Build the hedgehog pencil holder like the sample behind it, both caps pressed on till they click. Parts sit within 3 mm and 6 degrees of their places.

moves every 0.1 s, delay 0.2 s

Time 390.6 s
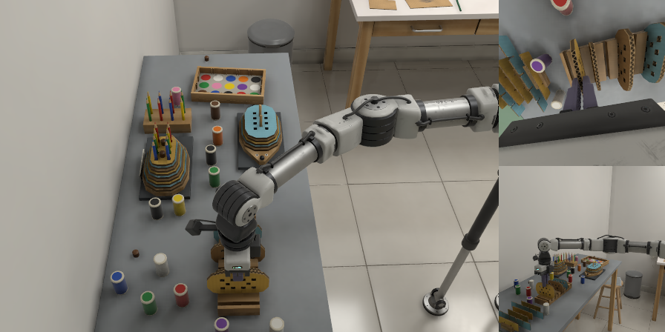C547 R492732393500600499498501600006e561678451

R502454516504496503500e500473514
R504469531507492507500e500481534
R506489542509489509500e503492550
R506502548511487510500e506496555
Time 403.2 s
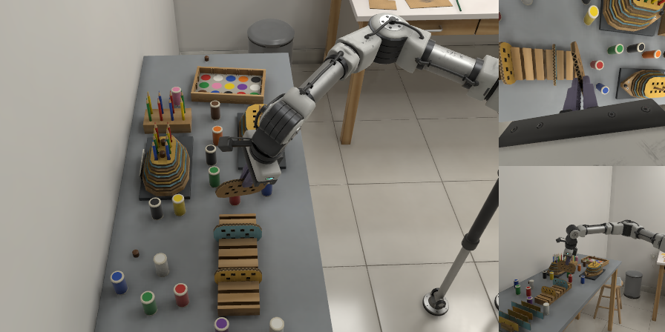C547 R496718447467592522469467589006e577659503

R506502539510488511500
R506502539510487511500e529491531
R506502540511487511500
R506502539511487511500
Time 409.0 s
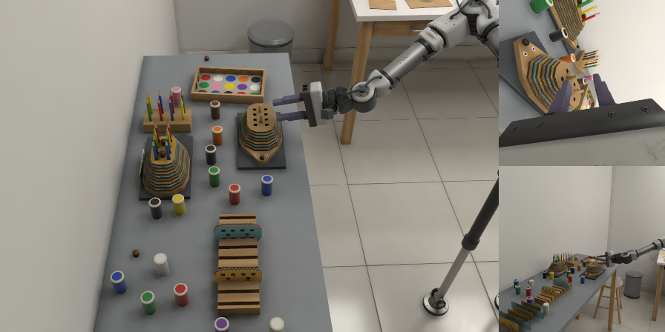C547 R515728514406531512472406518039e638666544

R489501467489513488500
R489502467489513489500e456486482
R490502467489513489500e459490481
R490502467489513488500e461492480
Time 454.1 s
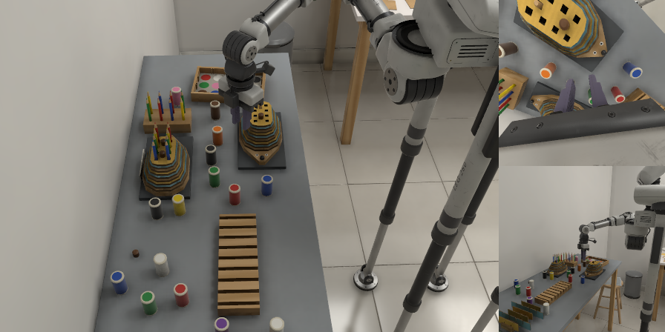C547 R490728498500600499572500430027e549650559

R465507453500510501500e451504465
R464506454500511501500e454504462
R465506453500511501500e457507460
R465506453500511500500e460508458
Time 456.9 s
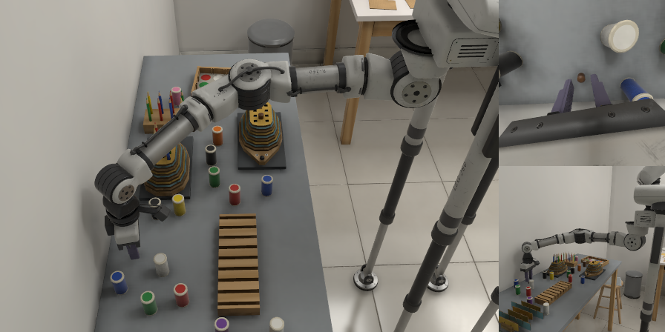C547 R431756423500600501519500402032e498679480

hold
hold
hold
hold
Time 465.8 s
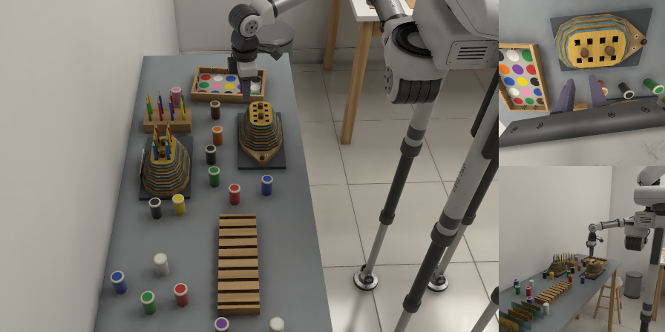C547 R491727533500600499515499401023e573654568

R444489509500503500497
R444489509501503501500
R444489509501504501500e454503480
R444489509501504501500e455503477
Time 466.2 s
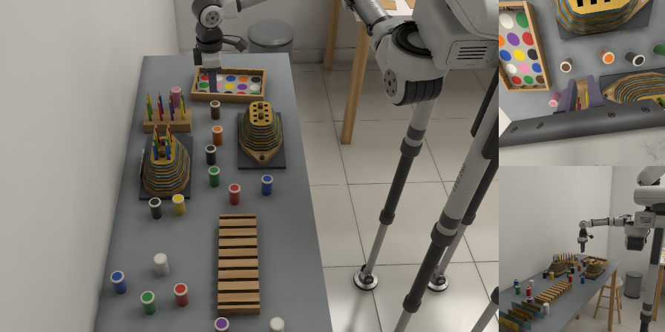C547 R468722537501600499510499401020e554655563

R448493509501504501497e458505476
R455500508501503500500e461509476
R467509506e471511481
R481516503500501501500e483511490
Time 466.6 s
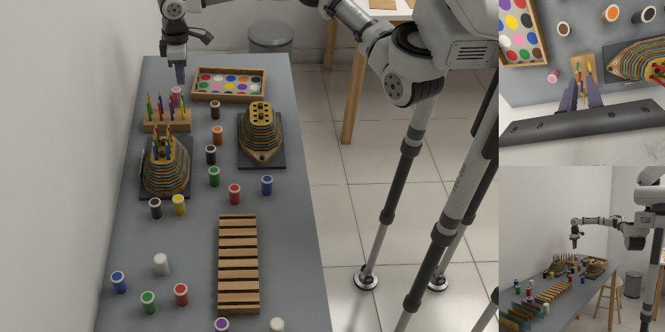C547 R447720540501600500505500400017e537658553

R493516502
R498509502
hold
hold
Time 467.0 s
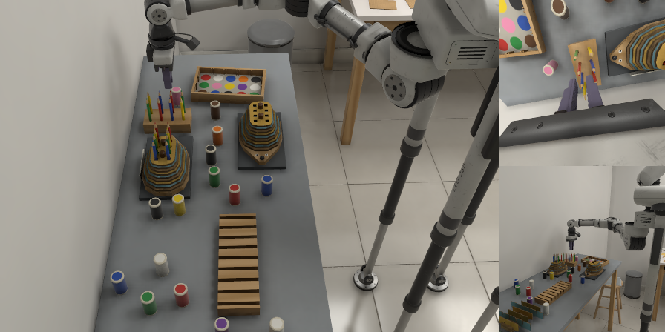C547 R442725541500600500504500400017e532661551

hold
R500509502500501500500
R500519503
R500527503
R500527502
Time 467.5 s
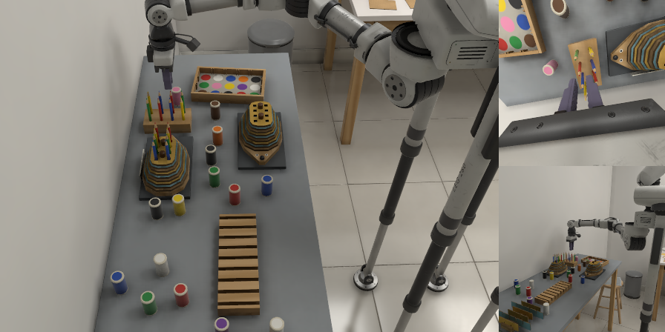C547 R442727542500600500503500400017e532663551

R501524501
R500520501
R500512500
hold
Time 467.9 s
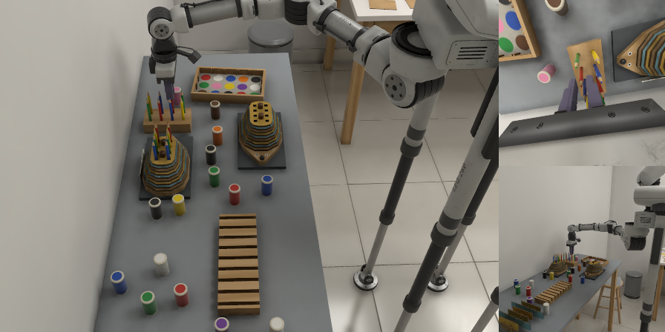C547 R442737543500600500503500400017e532669552

hold
R500499501500500500490
R500500500
R500501500
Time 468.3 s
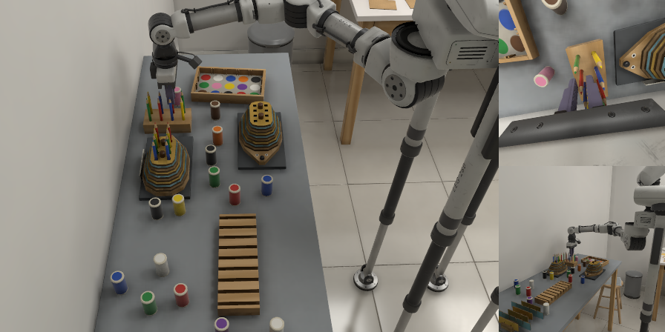C547 R442739543500600500503500400017e532669552

Re499496499
hold
hold
hold
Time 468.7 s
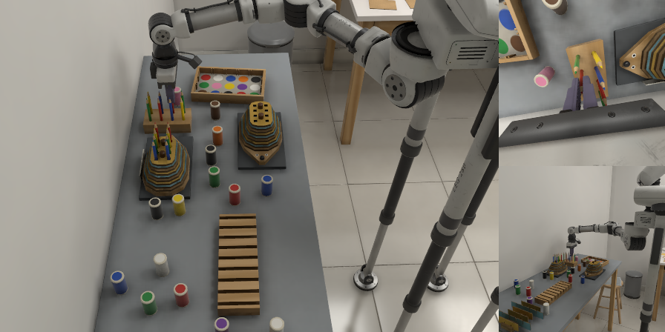C547 R442739543500600500503500400006e532668551

R500490500
R500479500
R499467500
R500461500
R500453500e502476497
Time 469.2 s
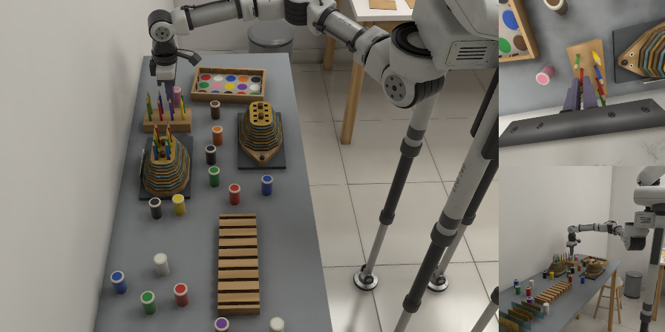C547 R442734543500600500503500400006e532665551

R502448500e503472496
R508447497500497500500e508472499
R517454493500492500500e515475504
R528471488500486500500
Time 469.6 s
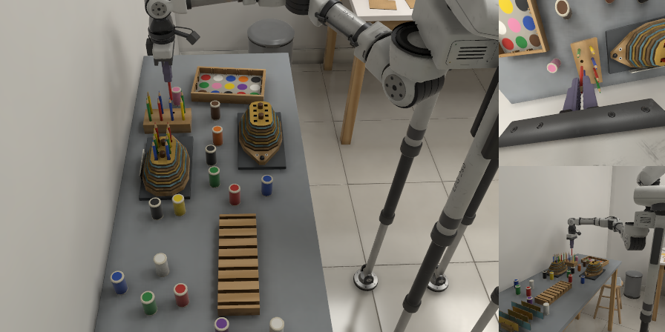C547 R443715543500600500504500400006e534655550

R536490484500482499500
R540502483500480499500
R541505483500480500500e532496518
R541506482500480500500e532496516
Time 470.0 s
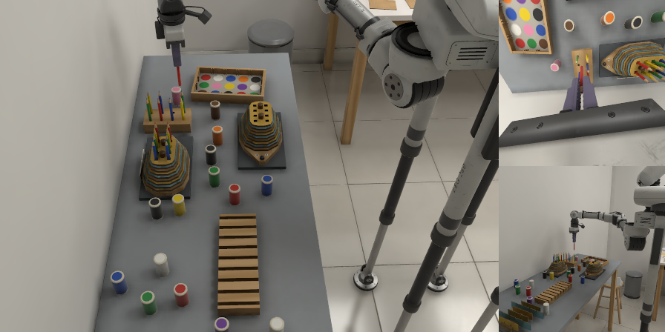C547 R454705537500600500523500403006e545650556

R541505482500480499500e530498514
R541505482499480499500e529501513
R541505483499480499500e530501512
R541505482499480499500e528502510
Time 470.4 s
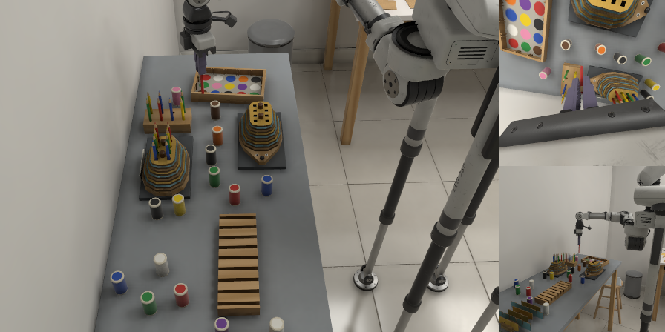C547 R471707530500600501549501413006e557649562

R541505482500479500500e527503509
R541505482500480500500e526504508
R540505483500480499500e524504507
R536508485500482499500e522505506
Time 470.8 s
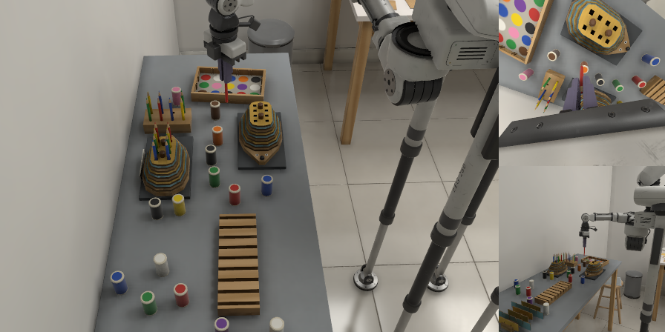C547 R487709523499600501572501430006e569650566

R530512487500485499500
R519517492499491500500
R510518496499496499500
R503513499
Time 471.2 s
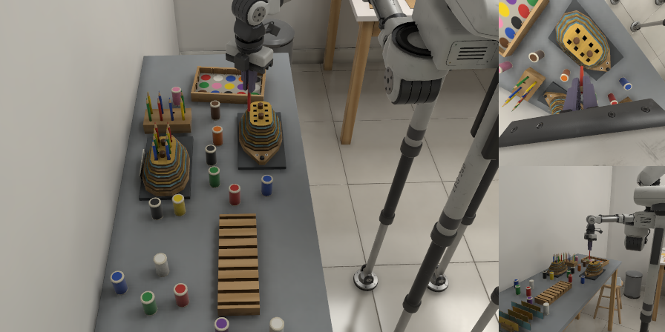C547 R501713517500600501586501449006e576653568

R500505499500499500500
hold
R500500500500500500500
hold
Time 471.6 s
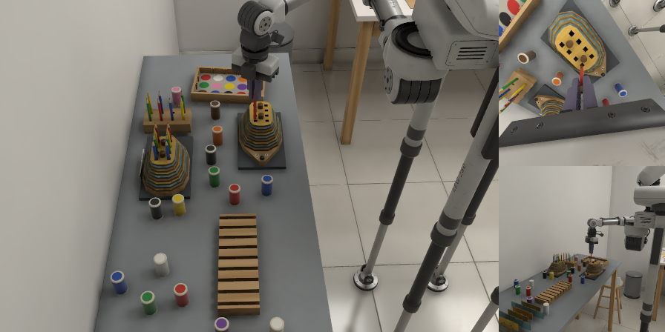C547 R502717517500600500587500451006e577655569

R501502501
R502506501
R502511501
R501513501
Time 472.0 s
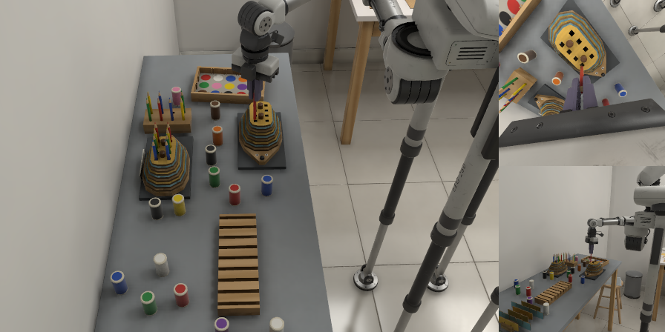C547 R503717517500600500587500451006e577655569

R500515500e499504501
R500517500e499504501
R500518500
R500518500
